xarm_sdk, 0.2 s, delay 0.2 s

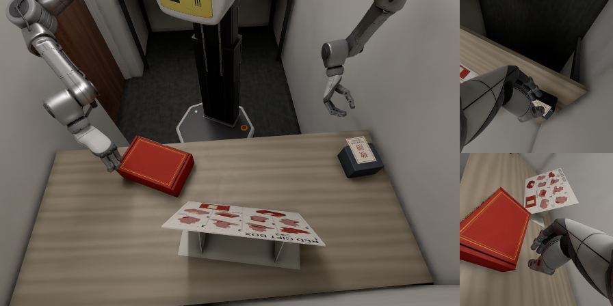R 686 -36 156, 23 -1 -97, 16 99 3, 22, tips 15 31 134, 25 69 135, 6 70 135, -11 71 131. L 111 687 134, 32 89 -33, -46 45 76, 22, tips 15 -32 134, 24 -70 135, 6 -70 136, -11 -71 132. Base. Camera 870 497 899, -44 -19 -88, -39 92 -1
right.set_servo_cartesian([686.2, -35.8, 155.9, 178.2, 13.2, 170.2])
right.set_gripper_position(179)
right.move_thumb(15.4, 31.5, 134.2)
right.move_index(24.7, 69.3, 135.3)
right.move_middle(6.4, 69.7, 135.3)
right.move_ring(-11.2, 70.5, 131.2)
left.set_servo_cartesian([110.9, 687.3, 133.5, 113.4, 33.6, 173.7])
left.set_gripper_position(179)
left.move_thumb(15.5, -31.6, 134.0)
left.move_index(24.5, -69.6, 135.2)
left.move_middle(6.1, -69.5, 135.6)
left.move_ring(-11.3, -70.7, 131.6)
base.move(0.0, 0.0, 0.0)

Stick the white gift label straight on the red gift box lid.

right.set_servo_cartesian([686.0, -35.7, 156.1, 178.3, 13.2, 170.3])
right.set_gripper_position(183)
right.move_thumb(14.9, 31.3, 134.4)
right.move_index(24.9, 69.7, 135.9)
right.move_middle(6.4, 69.9, 135.7)
right.move_ring(-11.2, 70.7, 131.2)
left.set_servo_cartesian([118.6, 697.5, 109.5, 98.7, 16.1, 145.7])
left.set_gripper_position(177)
left.move_thumb(15.6, -31.6, 133.7)
left.move_index(24.6, -68.8, 135.2)
left.move_middle(6.6, -70.1, 135.4)
left.move_ring(-11.3, -70.8, 131.6)
